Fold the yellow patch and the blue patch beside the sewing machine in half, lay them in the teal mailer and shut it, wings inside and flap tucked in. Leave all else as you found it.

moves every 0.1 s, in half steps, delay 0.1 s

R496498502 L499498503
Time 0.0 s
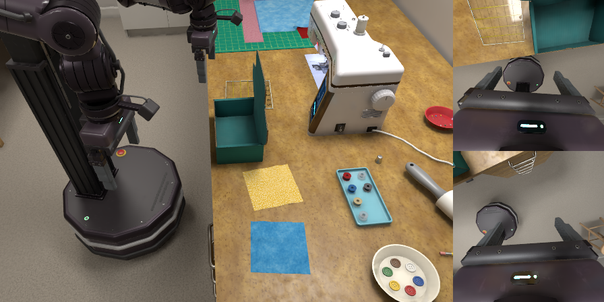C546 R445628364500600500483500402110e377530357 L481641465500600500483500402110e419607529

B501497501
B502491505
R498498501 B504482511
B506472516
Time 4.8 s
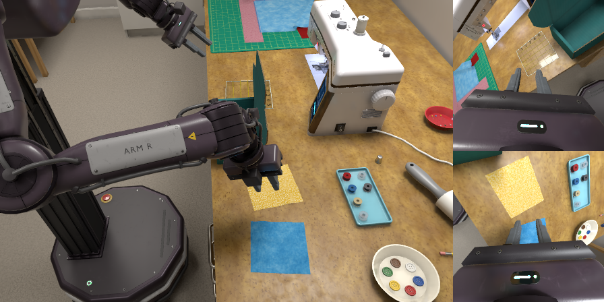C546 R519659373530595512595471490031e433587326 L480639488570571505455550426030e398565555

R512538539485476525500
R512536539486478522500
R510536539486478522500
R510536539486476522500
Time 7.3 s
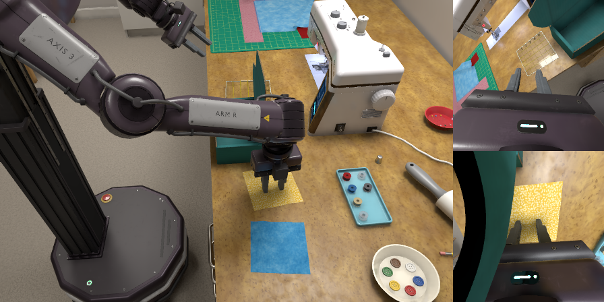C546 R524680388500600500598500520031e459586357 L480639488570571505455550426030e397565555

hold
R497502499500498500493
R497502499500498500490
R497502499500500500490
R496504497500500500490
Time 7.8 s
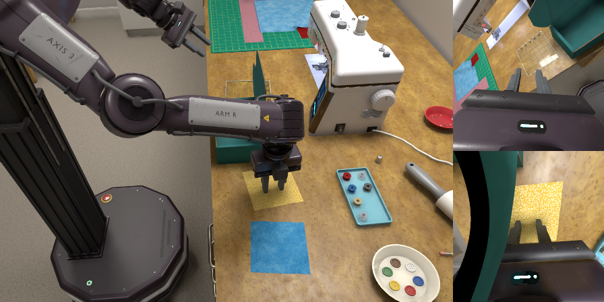C546 R524680388500600500598500521031e459586357 L480639488570571505455550426030e397565554

hold
R496504497500500500490
R496504497500500500490
R496504497500500500494
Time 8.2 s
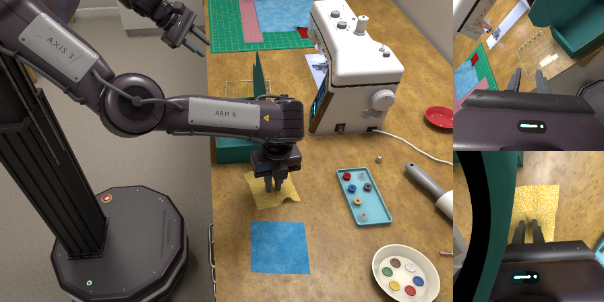C546 R524680388500600500598500521011e459586357 L480639488570571505455550426030e397565554

R496504497500500500494
hold
hold
R496482497
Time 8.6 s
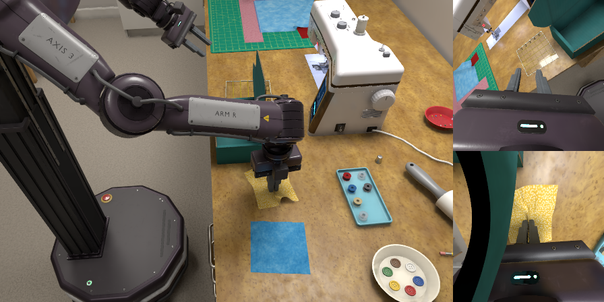C546 R524680388500600500598500521002e459586357 L480639488570571505455550426030e397565554

R498462496501502497500
R502452499502502486500
R497454499506500475500
R495460498507500468500
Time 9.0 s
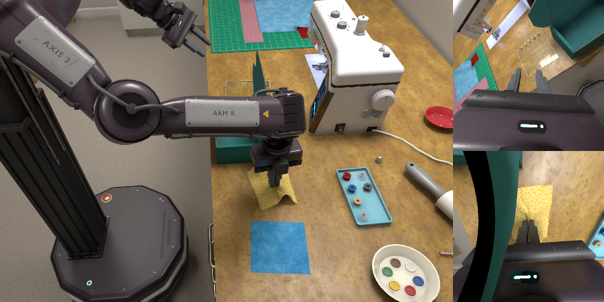C546 R524673388507600501598493521002e453588347 L480639488570571505455550426030e397565555

R497468499508500465500
R498474501508498465500
R500474500509498464500
R498476501509500464500
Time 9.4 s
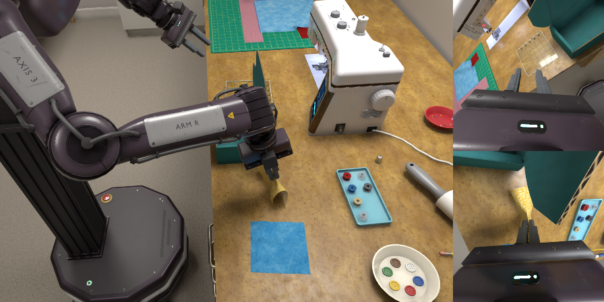C546 R524666387533594506592467520002e441588332 L480639488570571505455550426030e397565555

R493484499508500465500
R486504498507500472500
R480524496504500480500
R475528494503500488500
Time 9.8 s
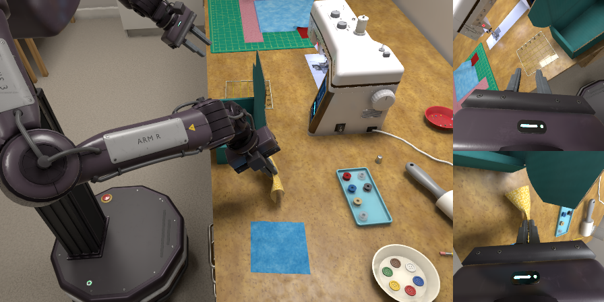C546 R522665387553584511583446518002e432586324 L480639488570571505455550426030e397565555

R467524492
R463520492501500497500
R460520491
R463522492
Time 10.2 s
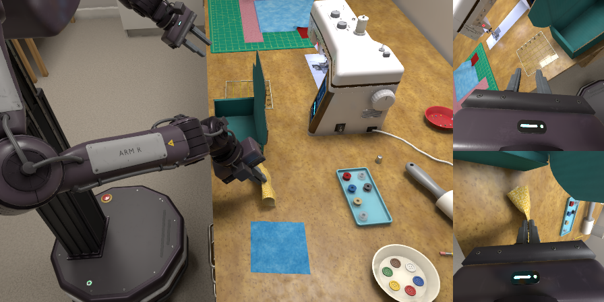C546 R515671386556582512580443517002e427585320 L480639488570571505455550426030e398565554

R465524492
R471524494
R473522495500500500520
R485514496
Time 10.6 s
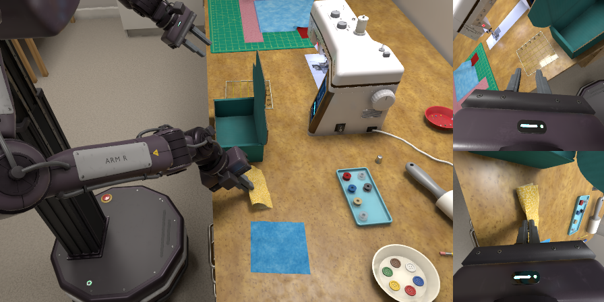C546 R508676384556582512580443517002e424585319 L480639488570571505455550426030e398566554

hold
hold
hold
R498498501
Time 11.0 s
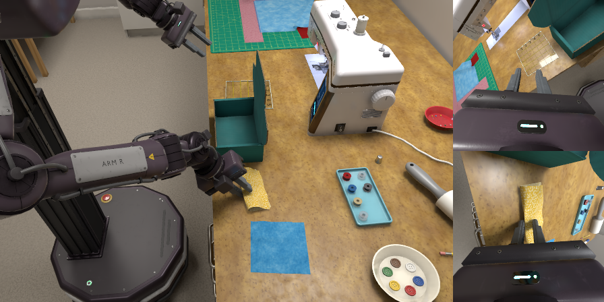C546 R507677384556582512580443517022e424585319 L480639488570571505455550426030e398566554

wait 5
R497498499
hold
hold
hold
R484472490499502503500
R476450478499504507503
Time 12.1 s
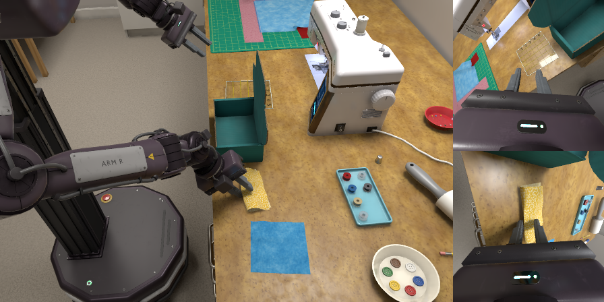C546 R506677384556582512580443517022e424584318 L480639488570571505455550426030e398566554

R498460459497506517500
R521480443498510528506
R537486435498512532500
R539490434498512532503
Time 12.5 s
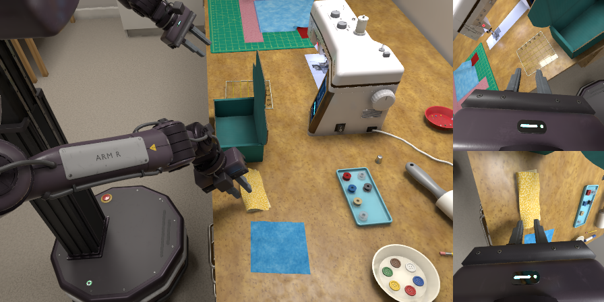C546 R507669374544590507589456513028e427580316 L480639488570571505455550426030e398566554

R539490434496514533500
R536492436496514533500
R537502438498512532500
R535512439497512530500
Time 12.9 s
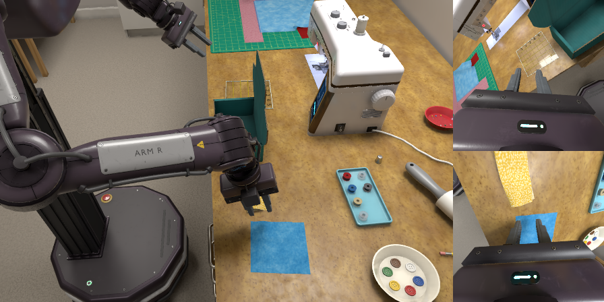C546 R516668360521598502598479504030e439581324 L480639488570571505455550426030e398565554

R531520445496510529500
R526526454497508526500
R516518470499506516500
hold
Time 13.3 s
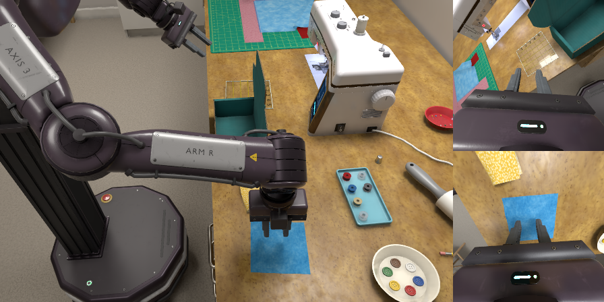C546 R523673349501600500600499497030e454579335 L480639488570571505455550426030e397565554

hold
hold
hold
hold
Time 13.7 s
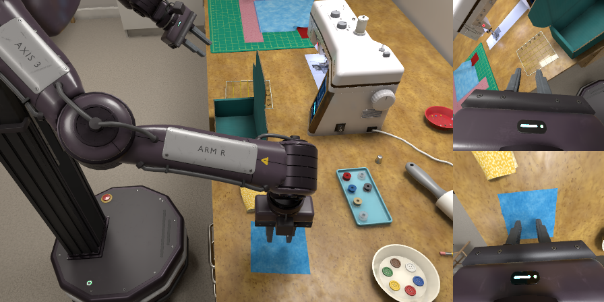C546 R523673348500600500600500497030e454579335 L480639488570571505455550426030e397565555

R498520501
R498538501
R497536499
R497520499499500498495
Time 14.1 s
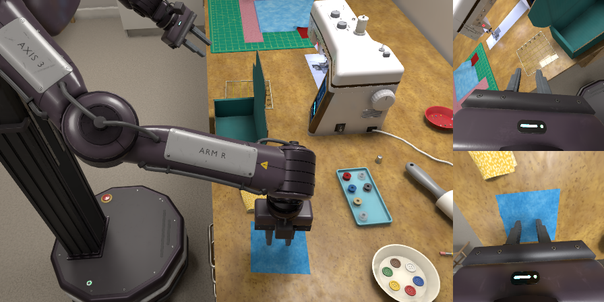C546 R523679348500600500600500497030e455581338 L480639488570571505455550426030e397565555

R498508501
R497502499500500500490
hold
R497500499500500500490
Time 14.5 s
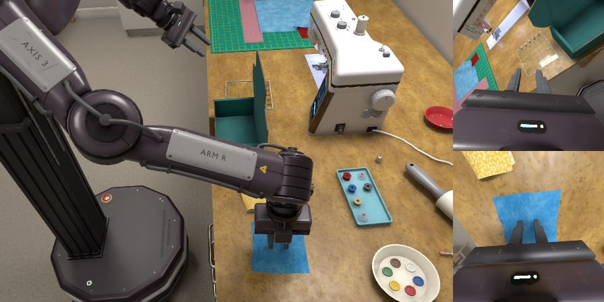C546 R523680348500600500600500497020e455581339 L480639488570571505455550426030e397565555

R497500499500500500490
R497500499500500500497
hold
R496500500500500500495
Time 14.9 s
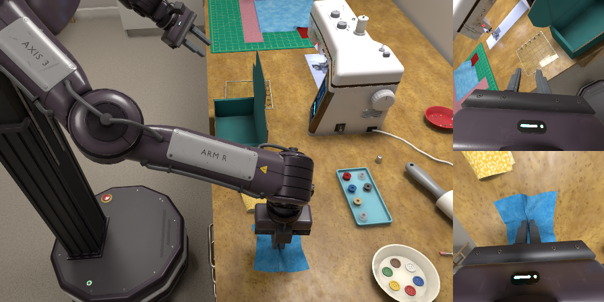C546 R523680348500600500600500497005e455581339 L480639488570571505455550426030e397565554

hold
hold
hold
R497480499
R497460499498500496500
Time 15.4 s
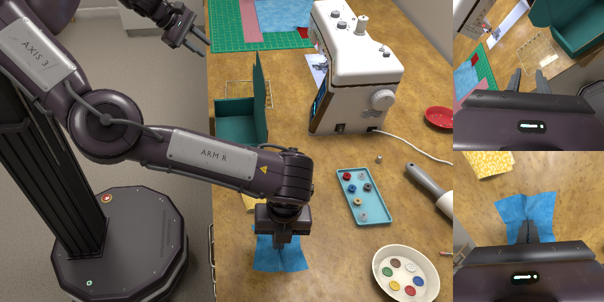C546 R523680348500600500600500497002e455581338 L480639488570571505455550426030e397565555

R499452498499500485500
R496454500499500476500
R496460500500500469500
R498468501500500464500
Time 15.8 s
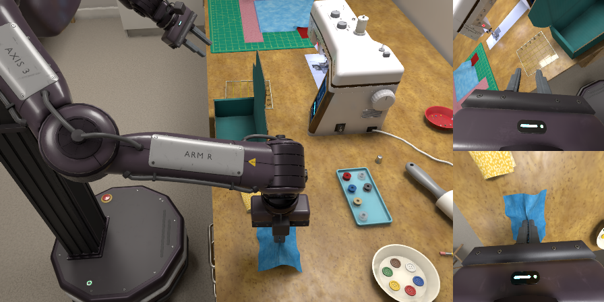C546 R523670348513599499599487497002e443580325 L480639488570571505455550426030e397565555

R499472503500500462500
R501472502500500462500
R498476501500500462500
R494484501499500465500
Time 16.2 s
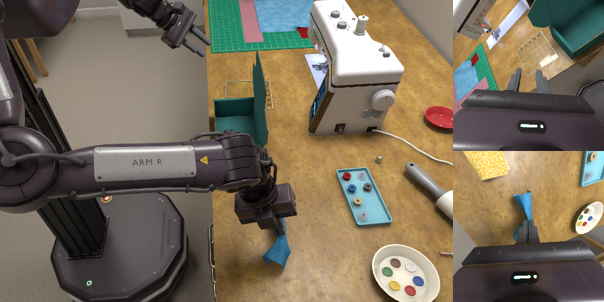C546 R523664348540592498592460497002e429576314 L480639488570571505455550426030e397565554

R486504503499500471500
R479522503499500480500
R472528502500500487500
R467524501
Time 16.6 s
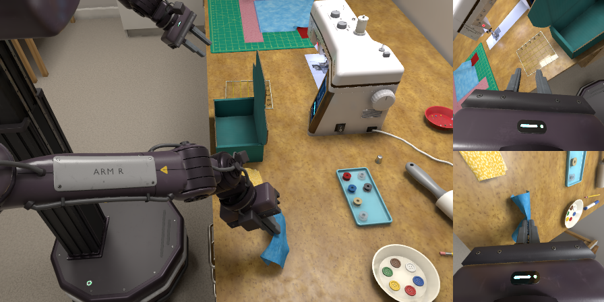C546 R520667348556583498583444497002e422575311 L480639488570571505455550426030e398566554

R462522499
R461520501499500498500
R462522503
R462524500
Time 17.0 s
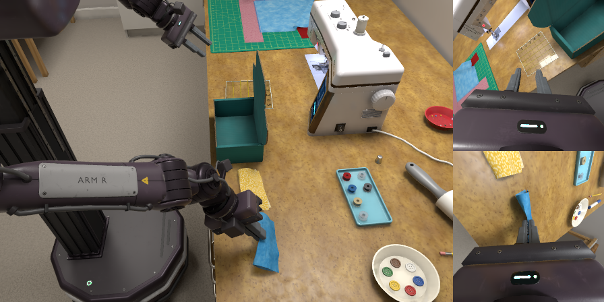C546 R512672348557582498582443497002e418574309 L480639488570571505455550426030e398566554

R469524500
R471522501
R483514502
hold
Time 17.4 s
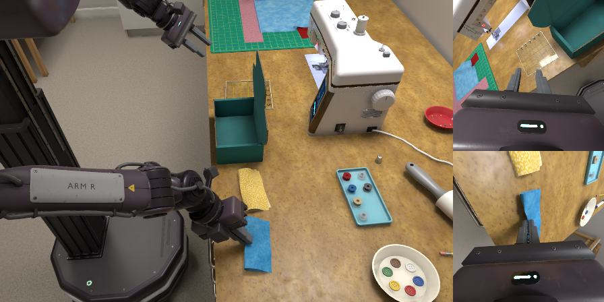C546 R506677348557582498582443497002e416575309 L480639488570571505455550426030e398566554

hold
hold
hold
R503474501
R505448506
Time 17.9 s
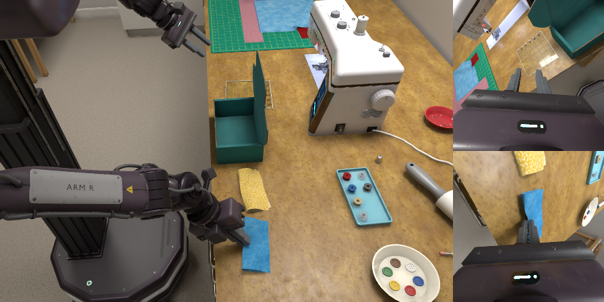C546 R506677349557582498582443497002e416574309 L480639488570571505455550426030e398566554

R504436522500498504500
R500436542500494509500
R500434560499494512500
R499434572500492513500
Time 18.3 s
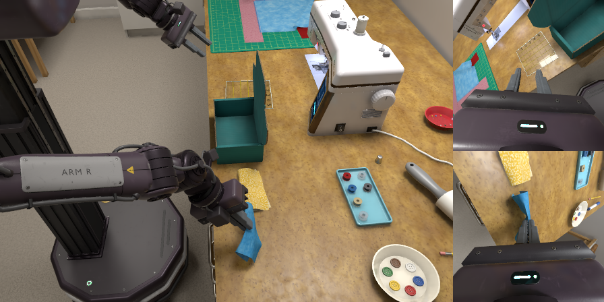C546 R507663355554584499584446500002e418570307 L480639488570571505455550426030e398566554

R497434577501492515500
R496436578501492515500e543532533
R496444584500494513500e552542544
R497458590500494509500
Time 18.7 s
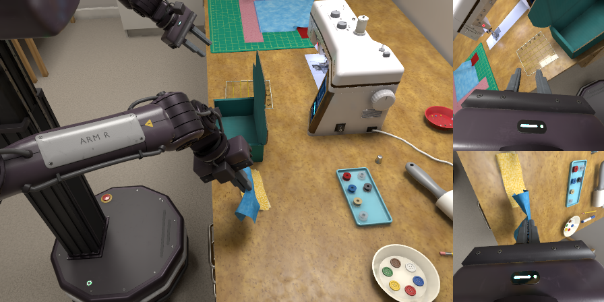C546 R506649372545589502589455504002e427576313 L480639488570571505455550426030e398565554

R495478596
R494492598
R493500601499500498500
R496502602
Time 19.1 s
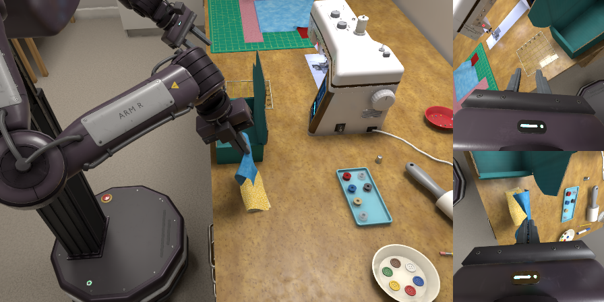C546 R506645393542591503590457506002e436587328 L480639488570571505455550426030e398565554

R495504600500500496500
R494504598
R494502598501500497500
R493502599500498496500
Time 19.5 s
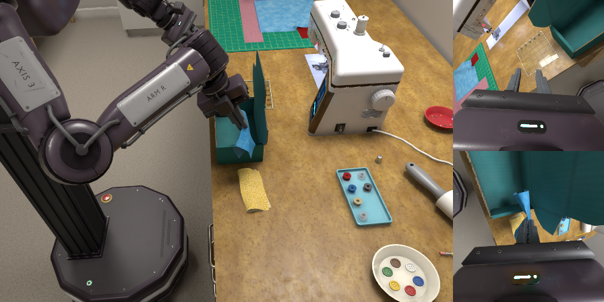C546 R505646415544590502589456506002e442595345 L480639488570571505455550426030e398565554

R493504599
R495502591503500496500
R498500555
R496498515
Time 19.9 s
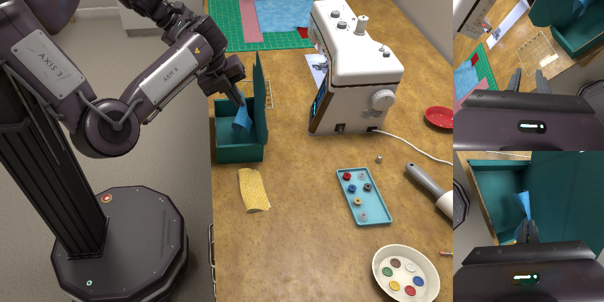C546 R505647436547588503588453506002e447596358 L480639489570571505455550426030e397565554

hold
hold
hold
hold
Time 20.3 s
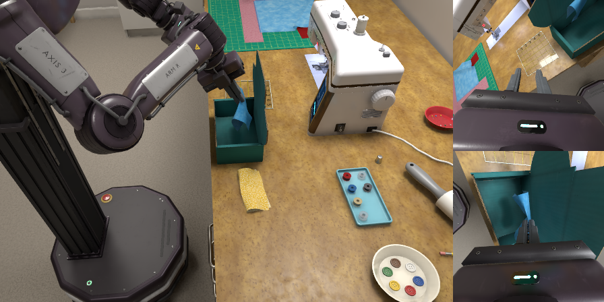C546 R504647436547588503588453506002e447596358 L480639488570571505455550426030e398565554

hold
hold
R509528500500500496500
R519558502500500491500
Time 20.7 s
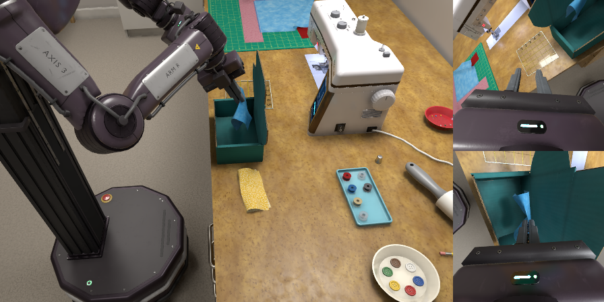C546 R504647437547588503588453506002e449595357 L480639489570571505455550426030e398565554

R521568498501500493500
R514566497
R496558495500500504500
R479546494500500513500
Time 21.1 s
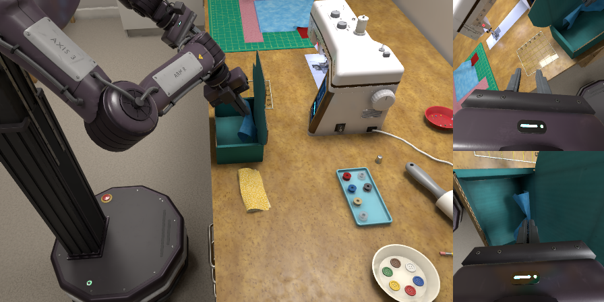C546 R508662437550587503586450506002e455590356 L480639488570571505455550426030e398565554

R467538496498500523500
R461534497497500530500
R460532495497500535500e485522538
R462528496498500537500
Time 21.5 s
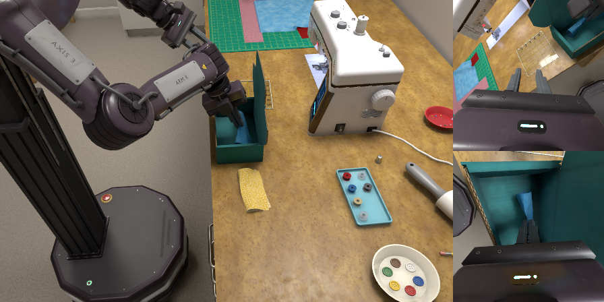C546 R501671436533594502594467507002e450595362 L480639488570571505455550426030e397565554

R467526496498500537500
R471526496498500532516
R485516496499500521500
R501504497
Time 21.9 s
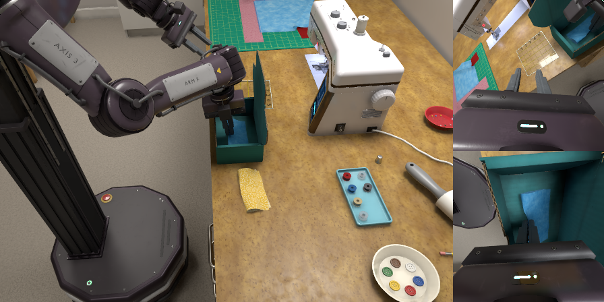C546 R495677436508600500599492507002e450596370 L480639489570571505455550426030e398565554

hold
hold
hold
hold
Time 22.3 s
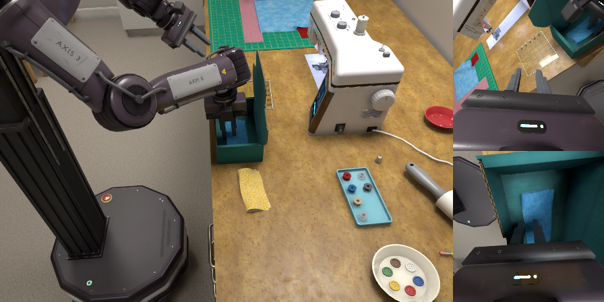C546 R496677436507600500600493507018e451596371 L480639488570571505455550426030e398566554

hold
R500468500501500497500
R500436500499500494500
R504418498500500482500
R505418491502500472503
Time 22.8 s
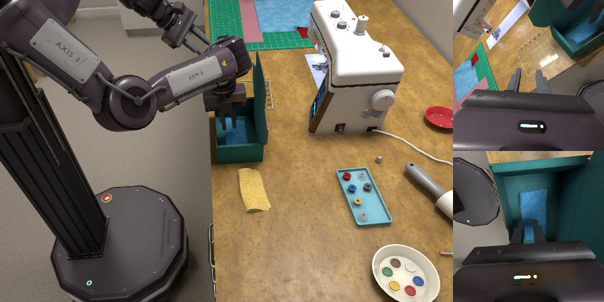C546 R497666436514599500599486507018e450596369 L480639489570571505455550426030e397565554

R503434461501498475500
R503454428498494483506
R503476405498492492500
R501494397499492498500
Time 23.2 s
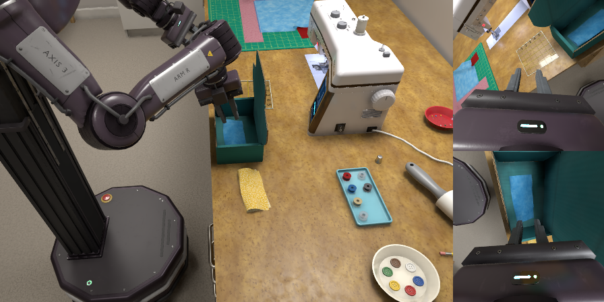C546 R497655423527596501596473511024e447596354 L480639488570571505455550426030e398566554

R500500395498492501500
R500504395497492504504
R505516404497492508500
R509532413498494514500
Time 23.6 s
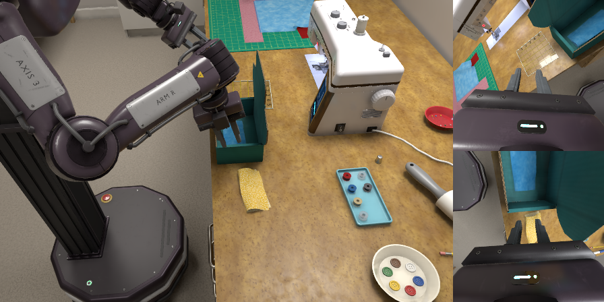C546 R498657401524597501596476517028e441591337 L480639488570571505455550426030e398565554

R513546431499496521500
R514556451499496525500
R516560464497496526500
R514556469496498524500
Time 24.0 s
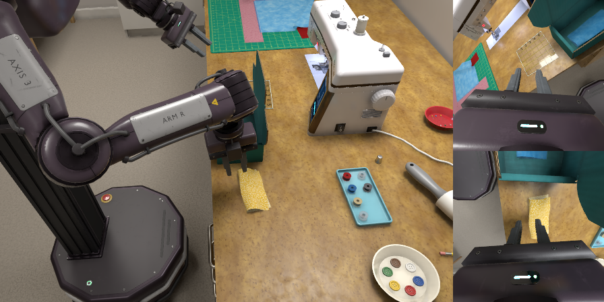C546 R502669389506600500598494520028e444589337 L480639488570571505455550426030e397565554

R506532481498500514500
R499508494
hold
hold
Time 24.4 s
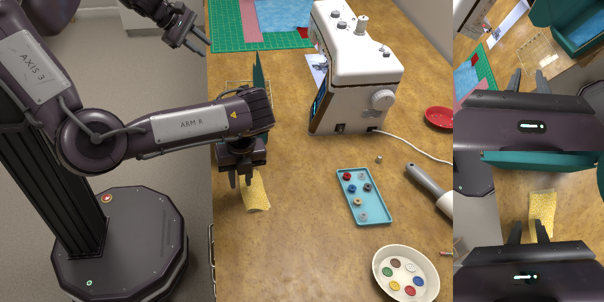C546 R503673386500600500598500520028e447589340 L480639488570571505455550426030e397565554

R499520498500504500500
R500540500500508500500
R500536500
R500522500499502498493
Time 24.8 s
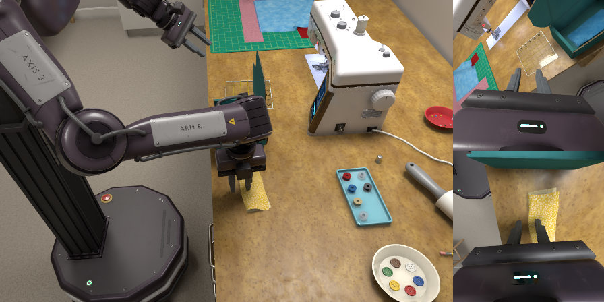C546 R503679386500600500599500517028e446591341 L480639488570571505455550426030e397565554

R500510500
R503502501500500500486
R504502500
R507502501500500500481
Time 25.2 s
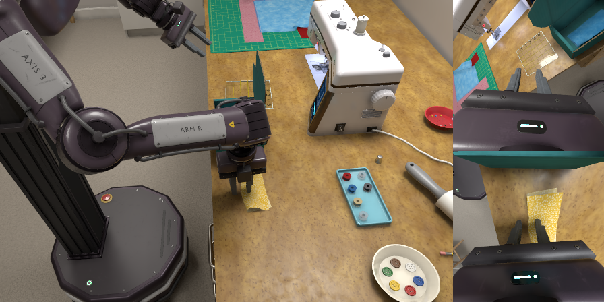C546 R504680387500600499599500517017e447591342 L480639488570571505455550426030e397565554

R506502499
R504502500500500500495
R506502499
R506502499
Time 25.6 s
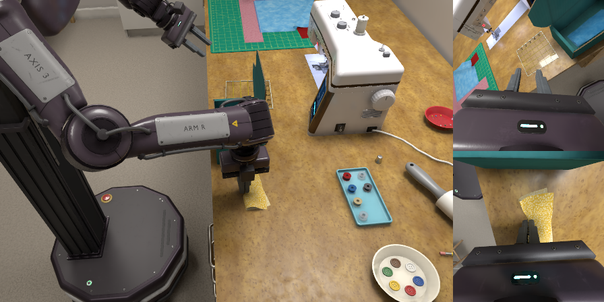C546 R506680387500600499599500517002e448590343 L480639488570571505455550426030e398565554

hold
hold
hold
R497480499
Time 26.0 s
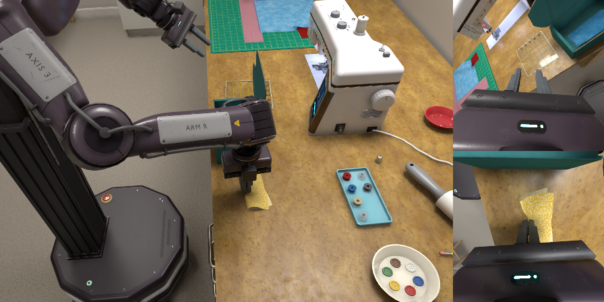C546 R506680387500600499599500517002e448590344 L480639488570571505455550426030e398565554

R497456499
R499438503502502490500
R496430506503504483500
R494422510503506474500
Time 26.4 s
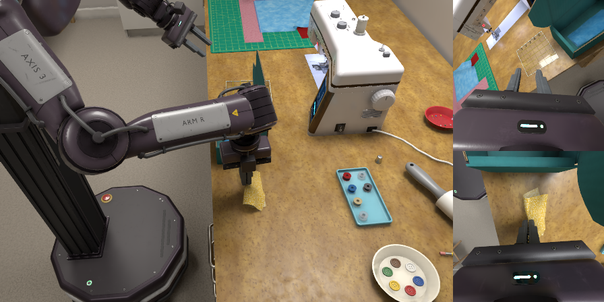C546 R506668388507600500599493515002e446589338 L480639488570571505455550426030e397565554

R495420513504508467500
R495420518504508467500
R494422525504506467500
R496436551504506471500
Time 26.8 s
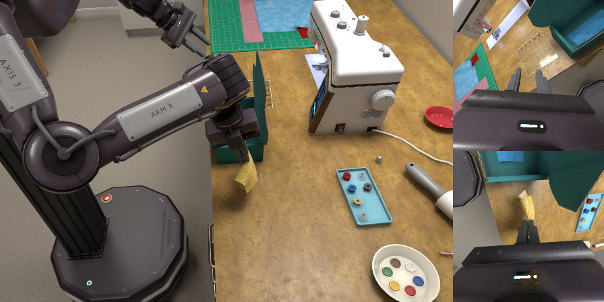C546 R505651392532595502594468509002e439587329 L480639488570571505455550426030e397565554

R496454578504506476500
R498478597501502484500
R497498604500500491500
R495504605502500495500
